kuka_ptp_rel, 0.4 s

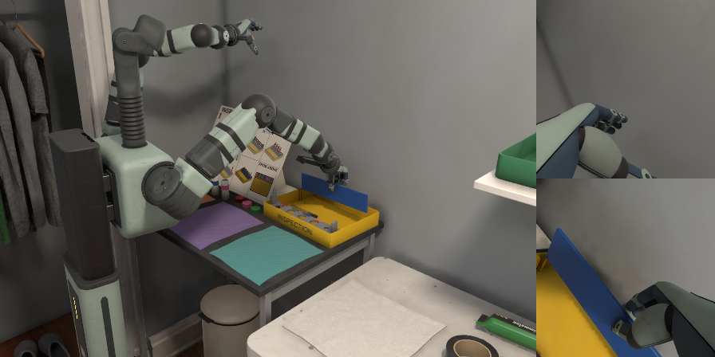R joints 133 2 1 83 -13 -9 -9, 657 -145 103, 8 10 -99, 96 27 11, 0, tips 12 34 103, 16 48 104, 3 47 104, -11 44 101. L joints 169 2 52 77 76 8 9, 546 138 560, 79 18 -58, -44 -49 -75, 80, tips 12 7 104, 18 -85 106, 3 -86 105, -11 -86 102. Torso joints 663. Base. Camera -382 -1270 757, 53 76 -38, 82 -57 0

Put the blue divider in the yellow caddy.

R: PTP_REL {A1 0.42, A2 -1.87, A3 0.52, A4 -0.86, A5 3.64, A6 -2.29, A7 4.05}
R: GRIP(0.0)
R: SET_index({index_x 0.0, index_y -0.5, index_z -1.3})
R: SET_ring({ring_x -0.2, ring_y 1.3, ring_z -0.2})
L: GRIP(79.6)
